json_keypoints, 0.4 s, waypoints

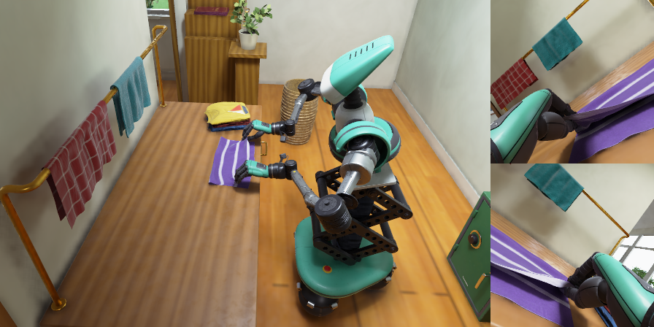R 531 -153 835, 70 -1 -71, 71 -2 70, 0, tips 16 42 124, 21 52 126, 5 48 126, -13 47 122, -28 49 109. L 537 152 833, 69 -2 -73, -73 2 -69, 0, tips 13 -49 123, 24 -52 126, 2 -48 126, -12 -47 121, -27 -49 110. Base. Camera 450 1288 1737, 4 -81 -59, -100 -7 2
{"right": {"points": [446.5, -151.2, 919.9, 523.8, -152.8, 827.6, 538.0, -153.1, 841.7], "thumb": [15.9, 41.5, 124.1], "index": [20.6, 51.7, 126.0], "middle": [4.5, 48.2, 126.4], "ring": [-12.6, 46.8, 122.0], "little": [-27.9, 49.0, 109.2]}, "left": {"points": [454.5, 154.5, 920.1, 529.5, 152.6, 825.9, 544.1, 152.2, 839.7], "thumb": [13.4, -49.3, 123.2], "index": [23.5, -52.1, 126.3], "middle": [1.8, -48.1, 126.2], "ring": [-12.5, -46.6, 121.2], "little": [-27.2, -49.4, 109.5]}, "base": [0.0, 0.0, 0.000]}

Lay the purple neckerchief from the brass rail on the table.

{"right": {"points": [438.1, -151.2, 912.0, 516.8, -153.2, 820.9, 530.8, -153.5, 835.2], "thumb": [18.5, 70.2, 110.0], "index": [19.1, 33.2, 118.3], "middle": [4.9, 38.8, 121.2], "ring": [-12.6, 47.2, 122.0], "little": [-27.8, 49.8, 109.2]}, "left": {"points": [445.0, 154.2, 912.5, 522.0, 152.3, 820.0, 536.2, 151.9, 834.0], "thumb": [18.4, -74.6, 110.1], "index": [19.1, -31.6, 116.7], "middle": [4.7, -38.1, 120.3], "ring": [-12.4, -46.5, 121.1], "little": [-27.2, -49.3, 109.5]}, "base": [0.0, 0.1, 0.000]}
